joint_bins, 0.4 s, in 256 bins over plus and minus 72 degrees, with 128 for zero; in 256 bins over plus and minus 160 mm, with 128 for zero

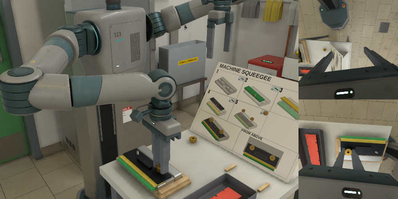R joints 84 54 -89 112 -95 88 165, 557 -298 62, 0 0 -100, -96 28 0, 27. L joints 117 46 -91 124 -64 95 -101, 451 204 296, 0 0 -100, 0 100 0, 128. Torso joints 731. Base. Camera 1005 -836 579, -62 68 -39, 75 67 -2

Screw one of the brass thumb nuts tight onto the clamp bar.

129 128 128 128 129 129 91 78 128 128 128 128 128 128 128 255 128 128 128 128
